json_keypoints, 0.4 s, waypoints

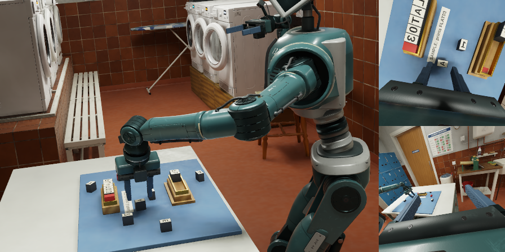R 294 -355 407, 78 61 -9, 62 -79 0, 110. L 481 400 65, 15 -29 -95, -89 -46 0, 46. Base. Camera 21 1641 617, 23 -93 -27, -97 -22 -8
{"right": {"points": [200.4, -429.1, 417.1, 254.4, -304.2, 406.7, 334.6, -406.5, 406.6]}, "left": {"points": [462.8, 434.1, 178.1, 451.9, 384.2, 64.6, 510.2, 414.9, 64.7]}, "base": [0.0, 0.0, 0.000]}

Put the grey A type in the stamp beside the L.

{"left": {"points": [463.7, 426.6, 156.2, 457.1, 377.6, 42.7, 509.7, 408.3, 42.7]}, "base": [-0.1, 0.0, 0.000]}
